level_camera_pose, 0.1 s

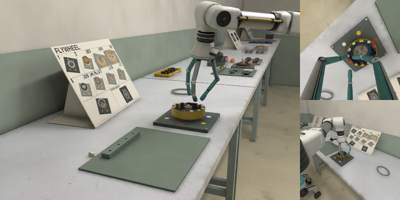R 170 283 1074, -7 99 12, -100 -7 2, 39, tips 0 -15 199, 13 8 200, -40 23 199. Base. Camera 356, 0 26 96, 100 0 0
R543571519493599512400493502039t500500500i500500500m500500500 B500500500

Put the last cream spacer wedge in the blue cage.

R535569512494599510400494499039
